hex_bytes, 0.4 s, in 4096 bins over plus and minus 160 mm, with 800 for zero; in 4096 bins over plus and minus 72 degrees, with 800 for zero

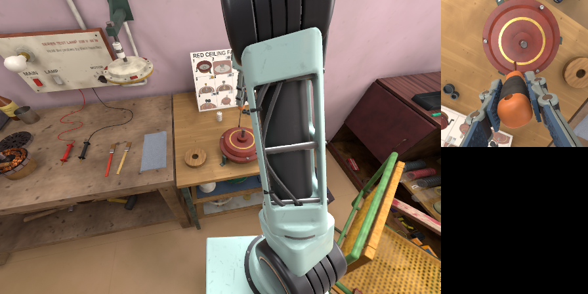R 83 400 554, -1 100 -2, -55 -2 -83, 31. Base. Camera 670, 0 78 62, 100 0 0

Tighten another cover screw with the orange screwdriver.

99868580F80480B2AEFDB800800800
